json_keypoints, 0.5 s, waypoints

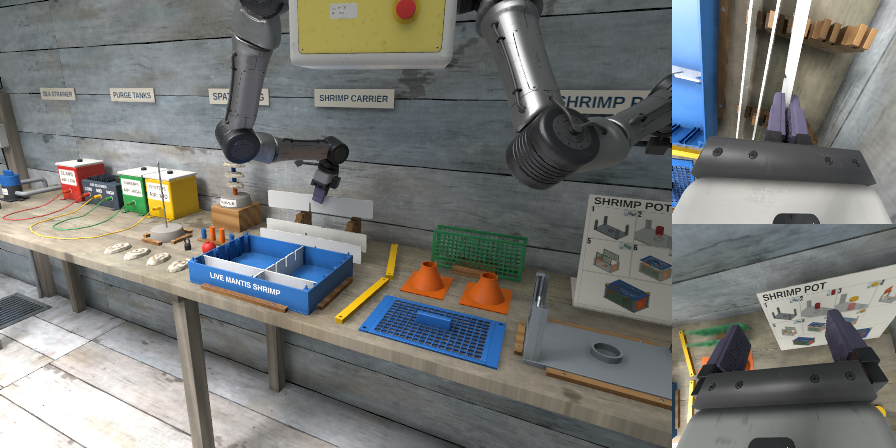R 133 -594 408, 76 -22 -61, -28 -96 -1, 94. L 400 218 182, 7 32 -95, 98 -18 1, 3. Base. Camera -882 -106 532, 93 19 -32, 20 -98 0
{"right": {"points": [41.6, -568.0, 481.5, 148.9, -539.7, 408.5, 116.7, -649.0, 407.7]}, "left": {"points": [392.1, 180.3, 295.2, 411.6, 216.3, 181.8, 388.5, 220.6, 181.6]}, "base": [0.0, 0.0, 0.000]}

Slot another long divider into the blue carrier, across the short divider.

{"right": {"points": [41.3, -568.2, 481.6, 148.7, -540.0, 408.6, 116.4, -649.3, 407.8]}, "left": {"points": [357.0, 201.2, 310.0, 350.7, 241.2, 196.6, 332.1, 232.8, 196.5]}}
